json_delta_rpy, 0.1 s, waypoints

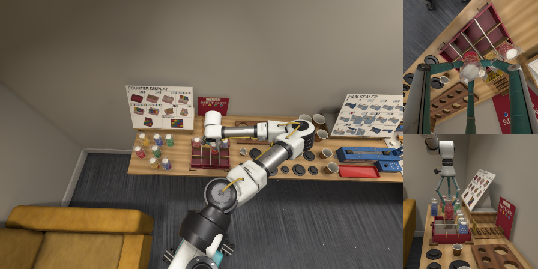R 213 -556 191, -3 -11 -99, 76 -64 5, 40, tips 0 -26 198, 24 13 199, -23 14 198. Base. Head -59 60. Camera 6 -70 1213, 26 -43 -86, -86 -52 0

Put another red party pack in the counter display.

{"arm": {"position": {"x": -52.1, "y": -42.0, "z": -31.5}, "rotation": {"roll": 1.2, "pitch": -0.3, "yaw": -0.1}, "grip": 0.15, "thumb": {"thumb_x": 0.0, "thumb_y": 8.2, "thumb_z": -2.0}, "index": {"index_x": -13.0, "index_y": -6.0, "index_z": -4.0}, "middle": {"middle_x": 11.4, "middle_y": -6.7, "middle_z": -3.6}}, "base": {"forward": 0.0, "left": 0.4, "turn_left": 0.0}, "head": {"pan": 0.5, "tilt": 0.1}}
